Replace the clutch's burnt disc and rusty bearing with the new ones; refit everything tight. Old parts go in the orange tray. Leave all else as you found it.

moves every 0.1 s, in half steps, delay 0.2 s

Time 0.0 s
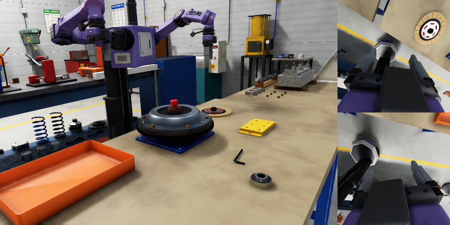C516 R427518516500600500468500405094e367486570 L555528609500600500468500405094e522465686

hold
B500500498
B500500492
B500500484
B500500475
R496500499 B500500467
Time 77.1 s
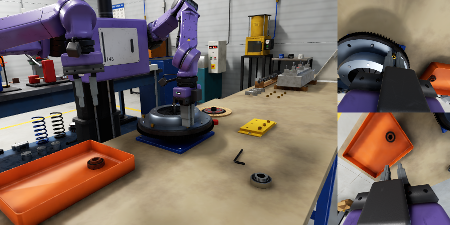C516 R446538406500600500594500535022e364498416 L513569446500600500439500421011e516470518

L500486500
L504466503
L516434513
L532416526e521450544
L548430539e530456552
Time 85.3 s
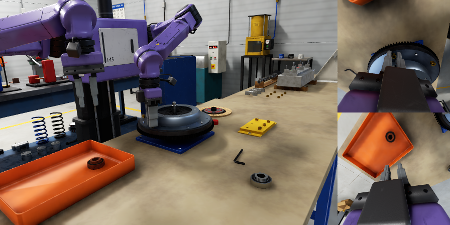C516 R446538406500600500594500535022e364498416 L482570451500600500462500593014e520479517

L500500500500500500485
hold
hold
hold
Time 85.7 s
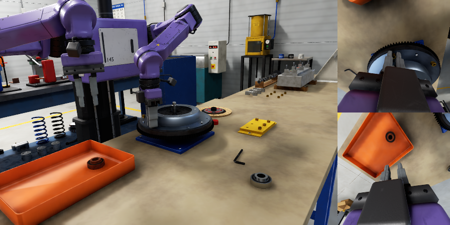C516 R446538406501600500594500535022e364498416 L483570451500600500462500593012e520479517

L500498500500496500500
L500496500500488500500
L500494500500466500500
L500496500500434500500
L500496500500410500500e481472495
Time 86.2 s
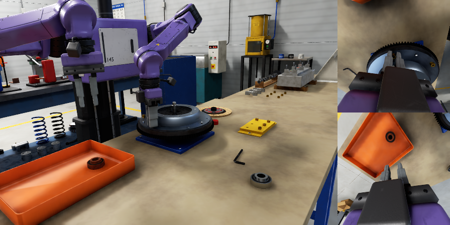C516 R446538406500600500594500535022e364498416 L483570451500600500458500591012e520479517

L500498500500398500500
L500498500500396500500
L500498500500398502500e472468495
L500498500500418502500
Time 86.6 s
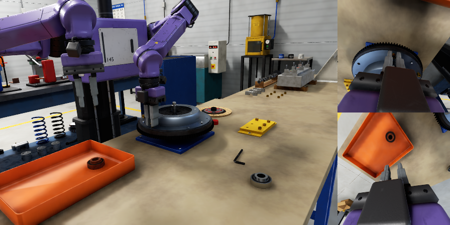C516 R446538406501600500594500535022e364498416 L482569451500600500417500556012e517474517

L502498500500452500500
hold
hold
L500500502
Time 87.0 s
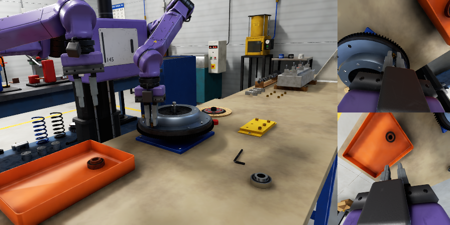C516 R446538406500600500594500535022e364498416 L483569451500600499401500514012e512469516

hold
L500492502
L500478500
L504452503
L511422506e515462529
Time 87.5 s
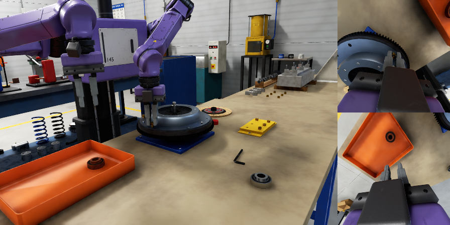C516 R446538406501600500594500535022e364498416 L483568451500600500401500514012e512469516

L528420513
L551446523
L581478536
L609496549
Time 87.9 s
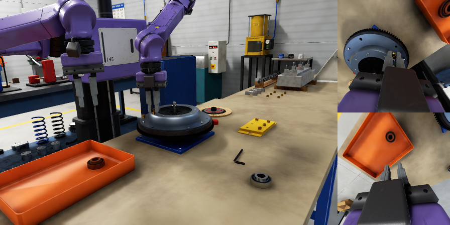C516 R446538406501600500594499535022e364498416 L486556452500600499401500514012e514463520

L632500557e573498573
L642502562e574506581
L643502565e569510585
L643500567e559512583
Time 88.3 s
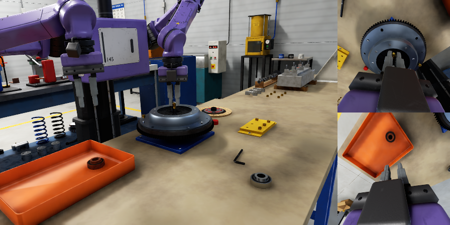C516 R446538406501600500594499535022e364498416 L509554462500600499401500514012e528460535

L645500565e553514582
L644500563e546518579
L646500563e540522574
L646500563e533526568
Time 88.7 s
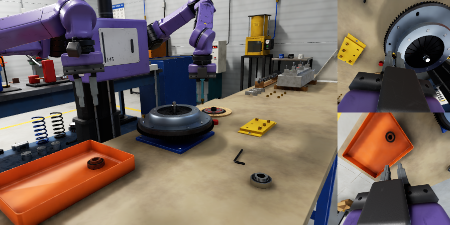C516 R446538406501600500594499535022e364498416 L535555474500600499401500514012e538463550

L643504565e529528560
L638510562e524532551
L627526556e523540534
L609556549
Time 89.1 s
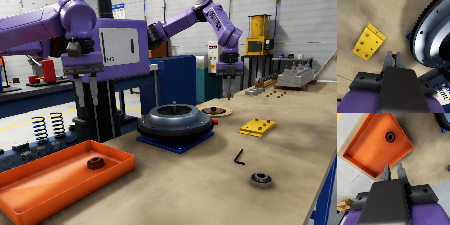C516 R446538406501600500594500535022e364498416 L558555484500600499401500514012e543467559

L589584539
L568606530
L549602520
L533578512
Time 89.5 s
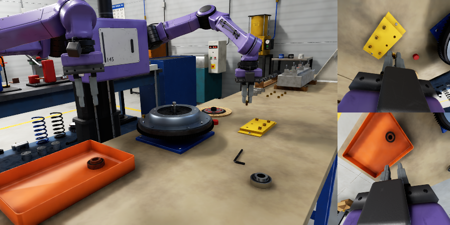C516 R446538406501600500594500535022e364498416 L578568493499600500401499514012e548478563

L517546505
L506522501
hold
hold
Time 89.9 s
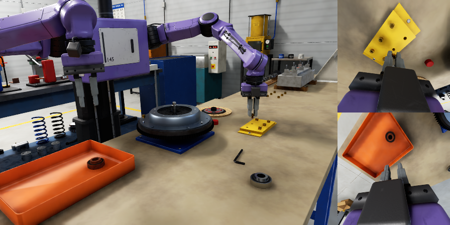C516 R446538406500600500594500535022e364498416 L583579495500600500401500514012e548484561

hold
L498510500
L498520498e502518498
L498528500
L500526498
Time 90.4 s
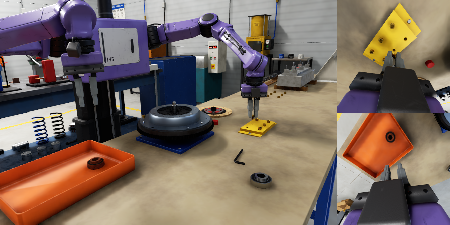C516 R446538406501600500594500535022e364498416 L583580495500600500401500514012e548486560

L500524500
L500520500
L500514500
L500510500
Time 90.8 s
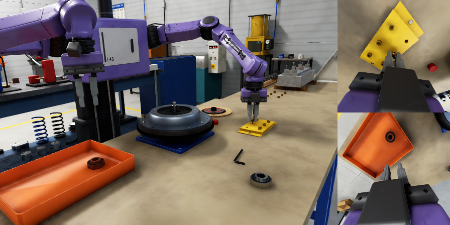C516 R446538406500600500594500535022e364498416 L583585495500600500401500514012e549489559

hold
hold
hold
L500500500500500500510
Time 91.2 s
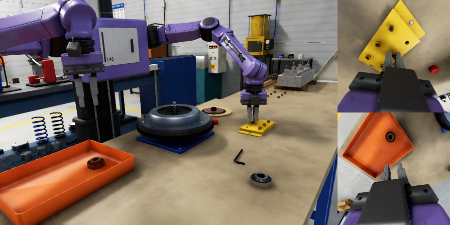C516 R446538406501600500594500535022e364498416 L583587495500600500401500514012e549489559

hold
hold
L500500500
L500496500
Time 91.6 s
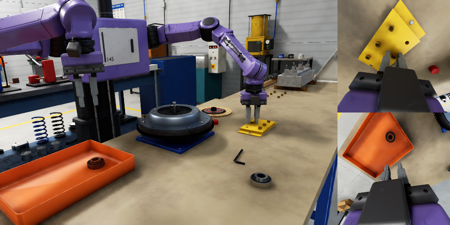C516 R446538406500600500594500535022e364498416 L583587495500600500401500514022e549489559

L500488500
L496472499500498500500
L488454498500496500500
L470436497500492500500
L448426493500486502500
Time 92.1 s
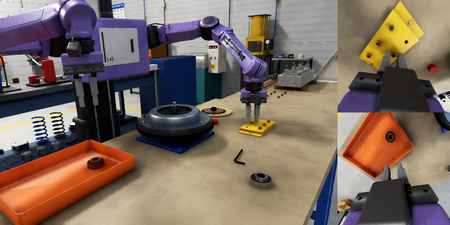C516 R446538406500600500594500535022e364498416 L582584495500600500401500513022e549488560

L427416490500478502500e490436523
L409406489502474502500e482424521
L399400487502470500500e477420518
L393398486502470500500e471420513
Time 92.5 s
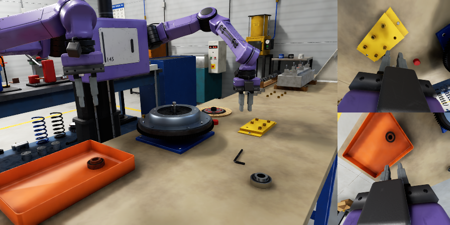C516 R446538406500600500594500535022e364498416 L571568493500600499400500501022e547474564

L387410485502468500500
L381426484502468502500
L371450482502466502500
L361474481500464502500
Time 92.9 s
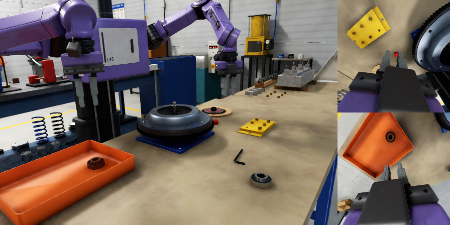C516 R446538406500600500594500535022e364498416 L554553491501600500401501484022e543464566

L353490481500462502500e455448456
L351498481500460502500e450452447
L349498481502460502500e443454440
L349500481502462502500e432456434
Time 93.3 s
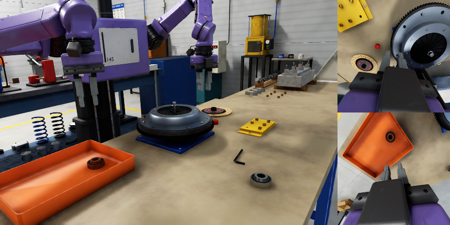C516 R446538406500600500594500535022e364498416 L526548487501600499408500460022e533450559

L349502479500462502500e424460433
L349504479500462502500e416464431
L349520479500460502500e409476424
L351546481500460502500e401490410
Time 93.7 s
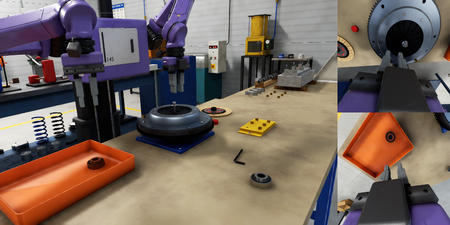C516 R446538406500600500594500535022e364498416 L502548484500600500419500441022e523443550

L371562482500464502500e407506411
L403562488500474502500e425514427
L440546492500484502500e453516454
L472526497
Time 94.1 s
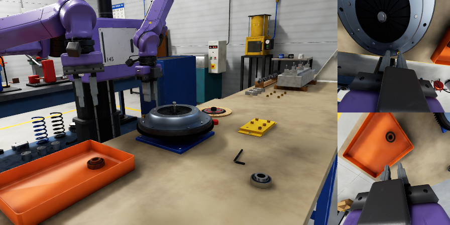C516 R446538406501600500594500535022e364498416 L476557480501600501436501423022e502441532

hold
hold
hold
hold
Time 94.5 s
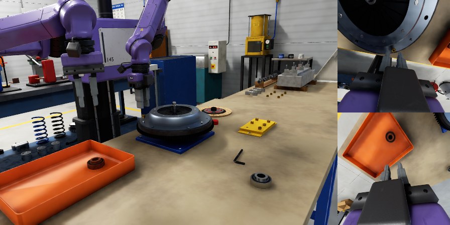C516 R446538406500600500594500535022e364498416 L472560480500600500439500421022e499443529

L498528500
L498552500e495528467
L498558500e500532465
L500542500498500500493e506526477
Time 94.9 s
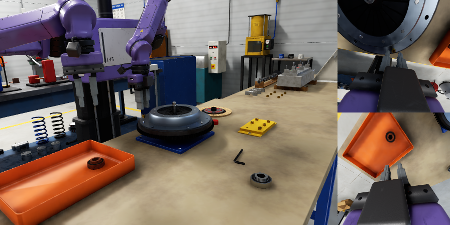C516 R446538406501600500594500535022e364498416 L472564480500600500439500421022e499445526

L500522500
hold
hold
L500500500500500500485
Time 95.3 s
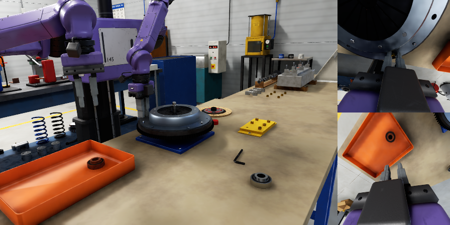C516 R446538406500600500594500535022e364498416 L472570480500600500438500421015e500448523

hold
L498500498500498500500
L498496498500492500500
L498494498500480500500e506500503
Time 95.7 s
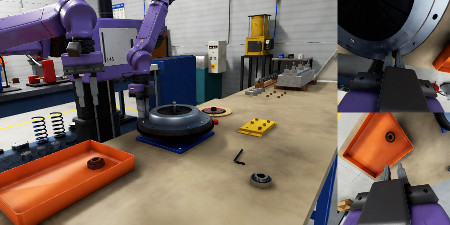C516 R446538406500600500594500535022e364498416 L472570480500600500439500421012e499448523

L500494498500450500500e506498503
L500496498500422500500e502498502
L500496498500402500500e502498502
L500496500500396500500e502498502
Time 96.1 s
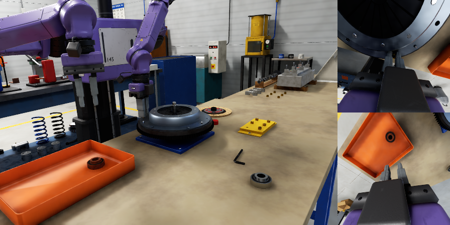C516 R446538406501600500594500535022e364498416 L472569480500600500462500408012e500448523

L500498500500396500500e502498502
L500498500498404500500e496496501
L500498500498434500500
hold
